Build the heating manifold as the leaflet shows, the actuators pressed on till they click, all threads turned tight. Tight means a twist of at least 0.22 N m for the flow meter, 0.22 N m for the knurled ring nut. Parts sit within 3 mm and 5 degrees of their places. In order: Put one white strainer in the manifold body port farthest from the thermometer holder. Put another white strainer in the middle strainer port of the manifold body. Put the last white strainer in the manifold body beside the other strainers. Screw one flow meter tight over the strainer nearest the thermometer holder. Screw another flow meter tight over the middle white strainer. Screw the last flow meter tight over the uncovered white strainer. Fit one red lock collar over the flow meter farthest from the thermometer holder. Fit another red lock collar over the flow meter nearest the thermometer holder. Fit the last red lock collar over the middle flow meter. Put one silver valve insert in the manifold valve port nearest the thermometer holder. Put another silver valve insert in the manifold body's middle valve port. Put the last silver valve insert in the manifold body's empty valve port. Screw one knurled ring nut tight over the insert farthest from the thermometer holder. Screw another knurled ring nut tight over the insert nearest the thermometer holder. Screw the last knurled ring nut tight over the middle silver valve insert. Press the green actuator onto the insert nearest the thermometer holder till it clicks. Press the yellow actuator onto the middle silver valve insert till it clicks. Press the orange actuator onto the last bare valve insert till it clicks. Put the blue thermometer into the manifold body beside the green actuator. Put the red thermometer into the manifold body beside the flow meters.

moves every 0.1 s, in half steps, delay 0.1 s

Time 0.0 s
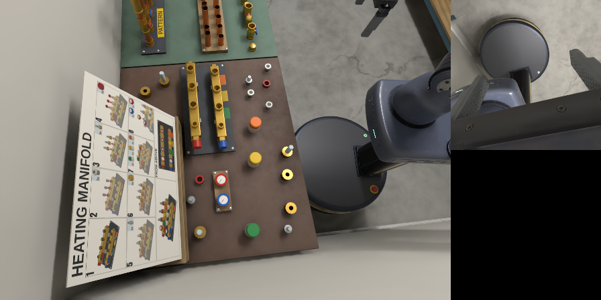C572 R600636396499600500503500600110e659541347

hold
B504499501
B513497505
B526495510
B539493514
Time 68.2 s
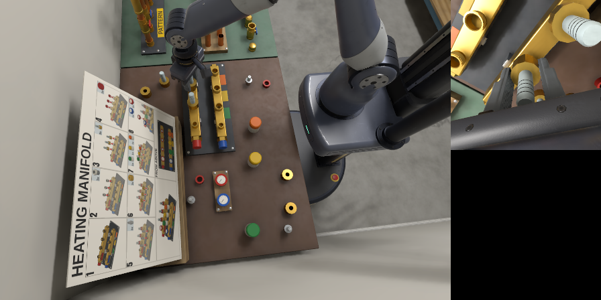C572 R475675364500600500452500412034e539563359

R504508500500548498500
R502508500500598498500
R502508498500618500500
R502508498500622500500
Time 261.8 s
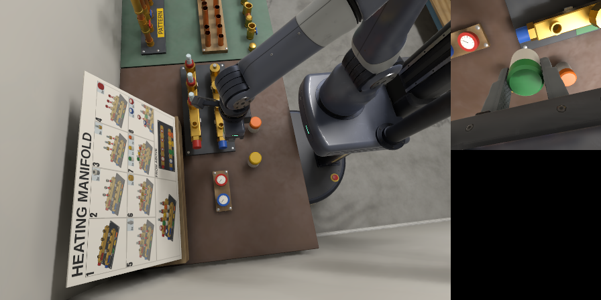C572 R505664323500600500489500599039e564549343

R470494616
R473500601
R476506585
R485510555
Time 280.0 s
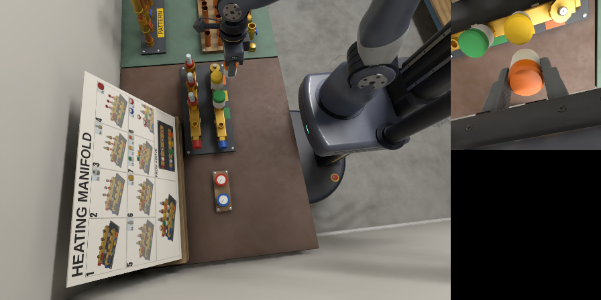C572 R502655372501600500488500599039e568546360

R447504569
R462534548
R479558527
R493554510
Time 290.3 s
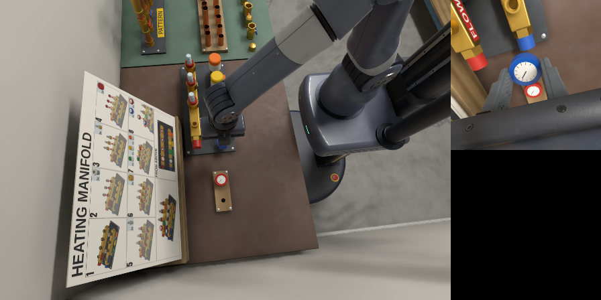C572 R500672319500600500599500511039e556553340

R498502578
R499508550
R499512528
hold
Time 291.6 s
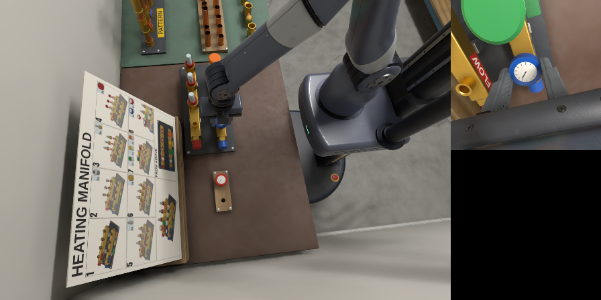C572 R500680331500600500599500511039e550555344

hold
R500502502
hold
hold
R500502502500500500512
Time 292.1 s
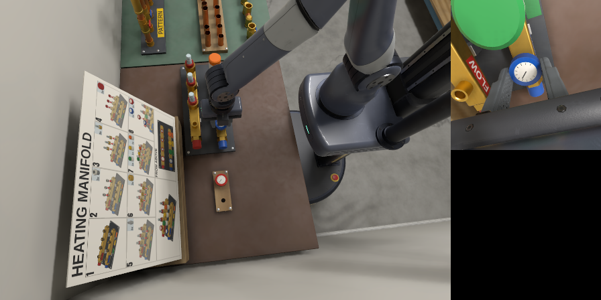C572 R500682331500600500599500511039e549556343

hold
hold
hold
hold
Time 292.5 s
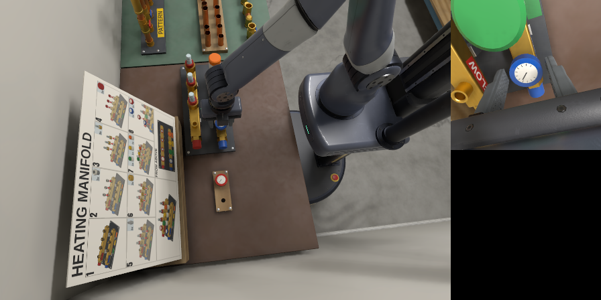C572 R500682331500600500599500511051e549556343

hold
R502486500
R502474498
R501472482
R502478460
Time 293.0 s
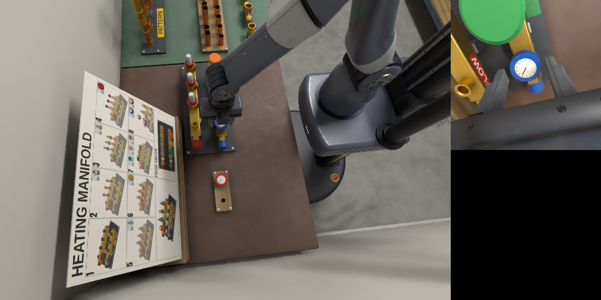C572 R500678329500600500599500511051e552555343

R502486430
R503494404500500500507
R504502390
R502508390
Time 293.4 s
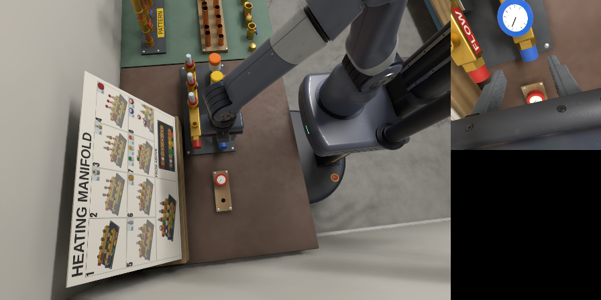C572 R500677310500600500599500511058e552556334

R503514394
R503522404
R503540432
R502552460
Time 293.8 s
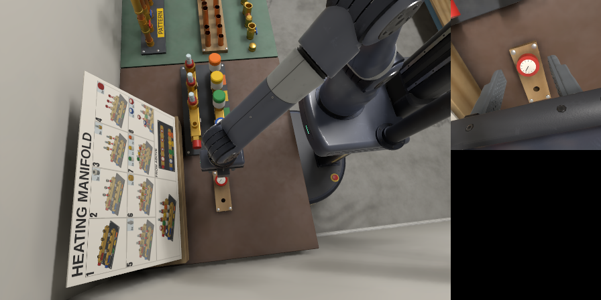C572 R501682290500600501599500511058e549563322

R501544484
R502530496
R500514502498500502500
hold
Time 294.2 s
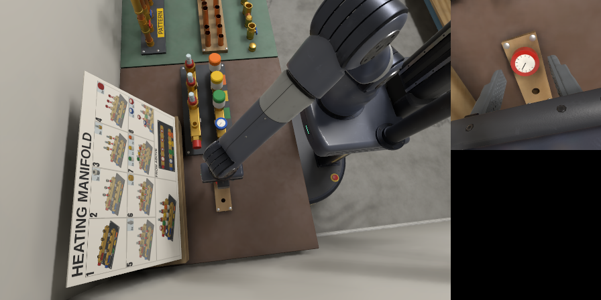C572 R501690287500600500599500511058e546567319

hold
R502512502
R500524500
R500524500
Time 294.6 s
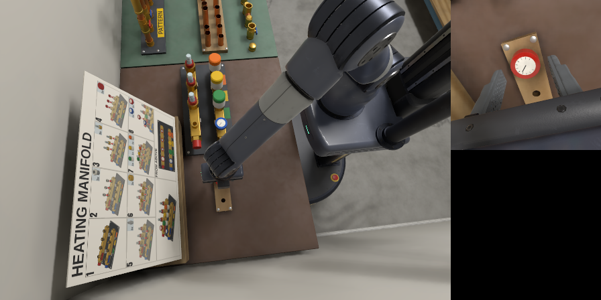C572 R501693287500600500599500511058e544568318

R500516502500500500476
R502510502
R502506502
hold
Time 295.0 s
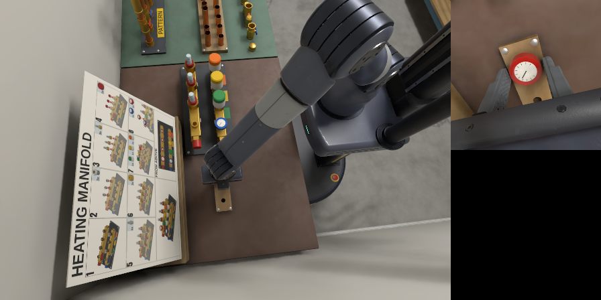C572 R501695287500600500599500511040e543570317

hold
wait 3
R500486502
R500466504
R498432508
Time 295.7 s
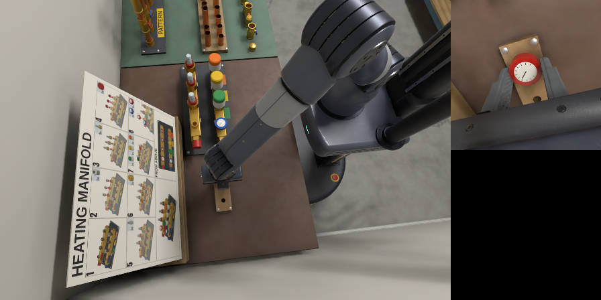C572 R501692287500600500599500511039e545568318

R493410516
R480408541
R467424568
R454444588
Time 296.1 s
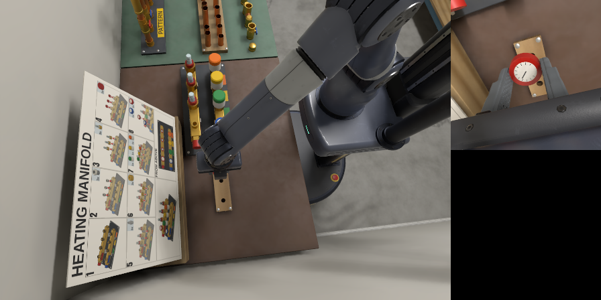C572 R496674295500600500599500511039e551559328

R449460599
R447470603
R451476601
R455484590
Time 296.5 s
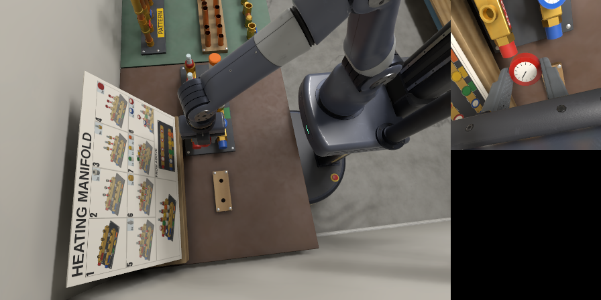C572 R485667317500600500599500511039e549557339

R464492574500500500500
R474504549
R489510527
R497508510
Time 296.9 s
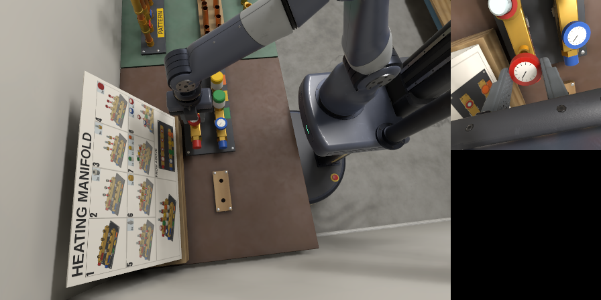C572 R479667328500600499599500511039e545559344

hold
hold
hold
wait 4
R502510500
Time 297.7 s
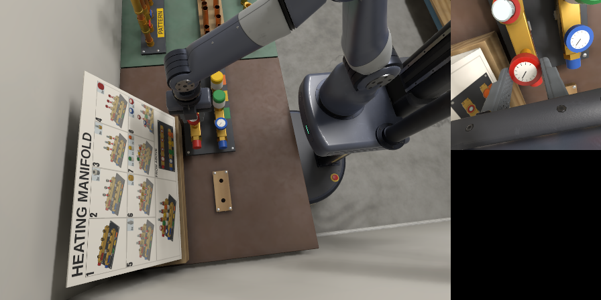C572 R479668328500600500599500511039e545559344

R502520500
R502524500
R502522502
R502522502
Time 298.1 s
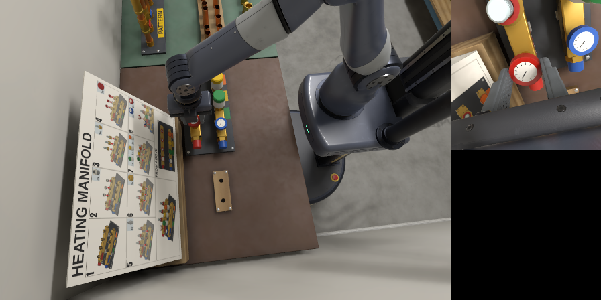C572 R479673328500600500599500511039e543561343

R502522502
R502514502
hold
hold
R502504502500500500512
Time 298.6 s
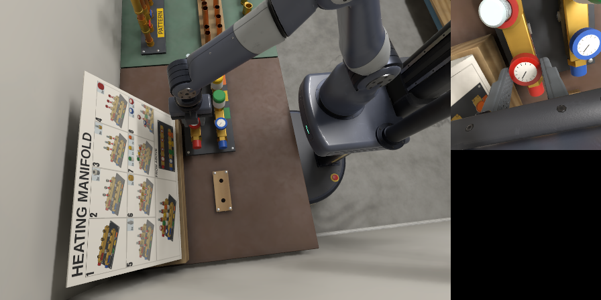C572 R479675328500600500599500511039e541562343

hold
hold
hold
hold
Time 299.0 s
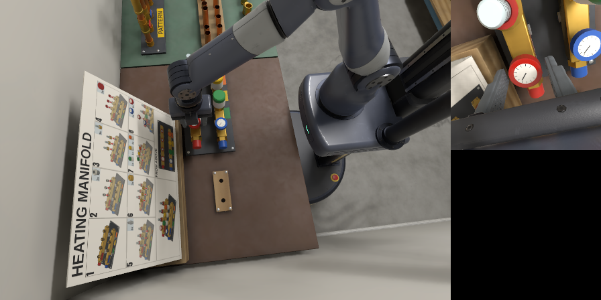C572 R479676328500600500599500511051e541562343

hold
R500482500
R500462500
R504434502
R512410503500500500540
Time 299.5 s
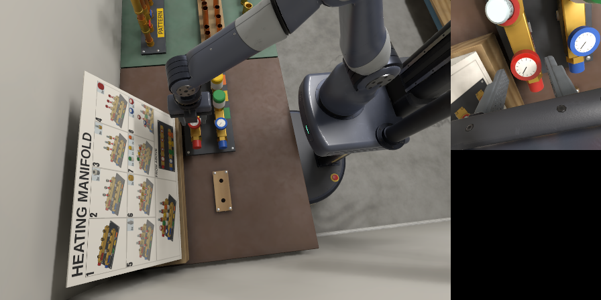C572 R479669328500600500599500511051e545559343

R528400509500500500540
R549408512500500500540
R573424516500500500540
R589436520500500500540
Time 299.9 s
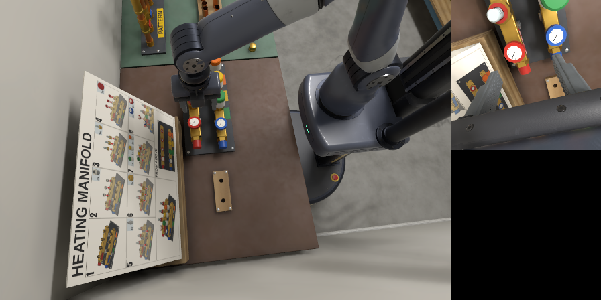C572 R489649331500600500599501512078e561549347

R589452522500500500533
R577470518
R551492511
R528506507
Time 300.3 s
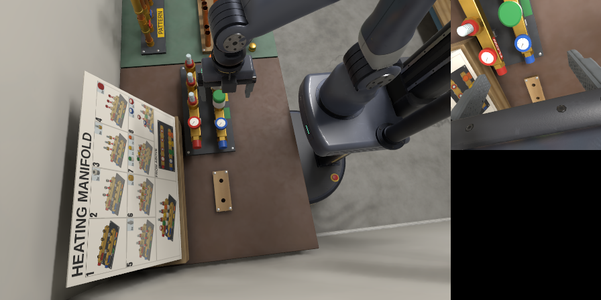C572 R505642334499600500599501512110e577543350

R510508503
hold
hold
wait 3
R498500502
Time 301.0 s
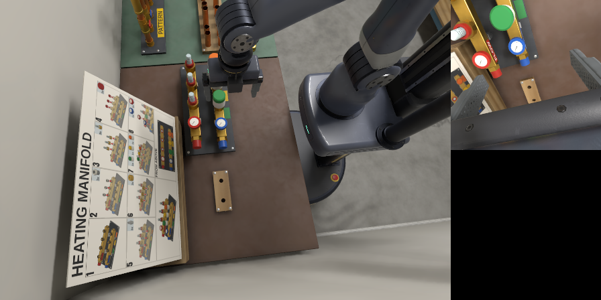C572 R506643334500600500599500511110e578543350

hold
hold
hold
hold
